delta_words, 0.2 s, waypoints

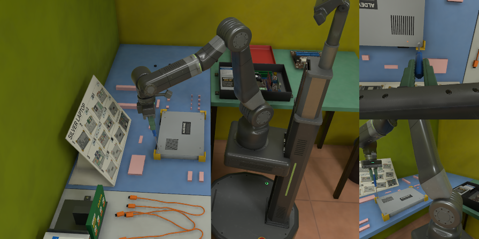R -107 980 1117, 12 99 -7, 7 -8 -99, 13. Base. Camera 1151, 0 65 76, 100 0 0

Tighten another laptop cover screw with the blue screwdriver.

R down 1 away 2 tipaway 3 cw 27 tipright 2 close 9 B500500500
